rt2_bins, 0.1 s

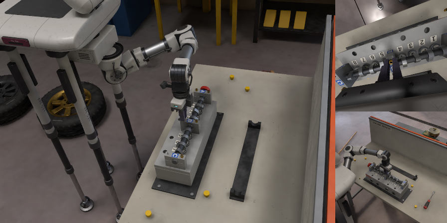R 616 -141 1015, -1 0 -100, 8 100 0, 9. Base. Camera 1005 -1088 1997, -32 66 -68, 93 34 -11

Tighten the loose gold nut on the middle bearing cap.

0 128 128 128 127 128 87 255 128 128 128
